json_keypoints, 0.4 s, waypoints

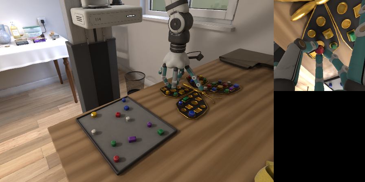R 518 109 40, 0 0 -100, 11 -99 0, 19, tips 0 -18 147, 108 -35 134, 10 14 147, -10 13 147, -108 -35 133. Camera 931 -385 385, -70 50 -52, 59 81 -2
{"arm": {"points": [518.2, 109.3, 160.0, 516.0, 128.2, 39.9, 520.1, 89.8, 40.0], "thumb": [0.0, -17.8, 146.6], "index": [107.7, -35.3, 133.5], "middle": [10.1, 14.1, 147.0], "ring": [-10.3, 13.3, 147.0], "little": [-107.7, -35.2, 133.0]}}

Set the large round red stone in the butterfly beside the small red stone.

{"arm": {"points": [516.9, 109.4, 144.4, 515.5, 120.7, 24.4, 518.0, 97.8, 24.4], "thumb": [0.0, -15.9, 146.0], "index": [107.6, -35.4, 133.6], "middle": [9.3, 12.7, 146.2], "ring": [-8.5, 12.0, 146.4], "little": [-108.2, -35.3, 133.4]}}
